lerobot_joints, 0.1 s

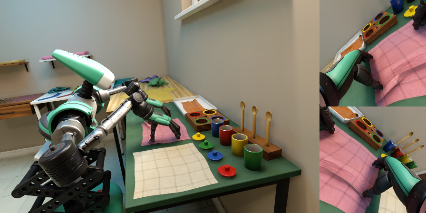R joints 115 88 -70 139 71 -78 55, 512 -263 795, 5 1 -100, 100 -4 5, 92, tips 15 -9 123, 21 98 125, 3 98 125, -13 98 122, -27 96 106. L joints 124 17 -81 114 58 -99 90, 524 -68 796, 7 0 -100, -100 5 -7, 93, tips 15 8 124, 21 -101 125, 4 -101 125, -13 -102 122, -28 -99 105. Torso joints 30. Base. Camera 377 -1005 1189, 16 94 -31, 97 -20 -11
{"right_j1.pos": 115.2, "right_j2.pos": 87.7, "right_j3.pos": -70.0, "right_j4.pos": 138.8, "right_j5.pos": 71.3, "right_j6.pos": -77.6, "right_j7.pos": 55.1, "right_grip.pos": 96, "right_thumb_x.pos": 14.8, "right_thumb_y.pos": -9.2, "right_thumb_z.pos": 122.9, "right_index_x.pos": 21.4, "right_index_y.pos": 98.1, "right_index_z.pos": 125.4, "right_middle_x.pos": 3.5, "right_middle_y.pos": 98.1, "right_middle_z.pos": 125.4, "right_ring_x.pos": -12.6, "right_ring_y.pos": 98.4, "right_ring_z.pos": 122.0, "right_little_x.pos": -27.3, "right_little_y.pos": 96.4, "right_little_z.pos": 106.3, "left_j1.pos": 123.6, "left_j2.pos": 16.9, "left_j3.pos": -81.1, "left_j4.pos": 114.1, "left_j5.pos": 58.5, "left_j6.pos": -99.1, "left_j7.pos": 89.6, "left_grip.pos": 97, "left_thumb_x.pos": 15.1, "left_thumb_y.pos": 7.5, "left_thumb_z.pos": 124.3, "left_index_x.pos": 21.1, "left_index_y.pos": -100.9, "left_index_z.pos": 125.1, "left_middle_x.pos": 3.6, "left_middle_y.pos": -101.0, "left_middle_z.pos": 124.9, "left_ring_x.pos": -13.0, "left_ring_y.pos": -101.8, "left_ring_z.pos": 121.8, "left_little_x.pos": -27.6, "left_little_y.pos": -99.2, "left_little_z.pos": 105.1, "t1.pos": 29.8, "forward.pos": 0.0, "left.pos": 0.0, "turn_left.pos": 0.0}

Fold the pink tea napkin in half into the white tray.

{"right_j1.pos": 115.1, "right_j2.pos": 87.9, "right_j3.pos": -70.2, "right_j4.pos": 139.1, "right_j5.pos": 70.7, "right_j6.pos": -77.0, "right_j7.pos": 55.3, "right_grip.pos": 92, "right_thumb_x.pos": 15.8, "right_thumb_y.pos": -5.0, "right_thumb_z.pos": 124.0, "right_index_x.pos": 21.3, "right_index_y.pos": 98.0, "right_index_z.pos": 125.4, "right_middle_x.pos": 3.5, "right_middle_y.pos": 98.3, "right_middle_z.pos": 125.4, "right_ring_x.pos": -12.5, "right_ring_y.pos": 98.6, "right_ring_z.pos": 121.9, "right_little_x.pos": -27.7, "right_little_y.pos": 98.7, "right_little_z.pos": 105.1, "left_j1.pos": 123.5, "left_j2.pos": 16.9, "left_j3.pos": -81.6, "left_j4.pos": 114.6, "left_j5.pos": 57.8, "left_j6.pos": -99.1, "left_j7.pos": 89.9, "left_grip.pos": 99, "left_thumb_x.pos": 15.5, "left_thumb_y.pos": 9.5, "left_thumb_z.pos": 123.9, "left_index_x.pos": 21.0, "left_index_y.pos": -100.8, "left_index_z.pos": 125.2, "left_middle_x.pos": 3.7, "left_middle_y.pos": -101.2, "left_middle_z.pos": 124.9, "left_ring_x.pos": -13.0, "left_ring_y.pos": -102.1, "left_ring_z.pos": 121.7, "left_little_x.pos": -27.9, "left_little_y.pos": -101.0, "left_little_z.pos": 104.7, "t1.pos": 29.2, "forward.pos": -0.1, "left.pos": 0.0, "turn_left.pos": 0.0}
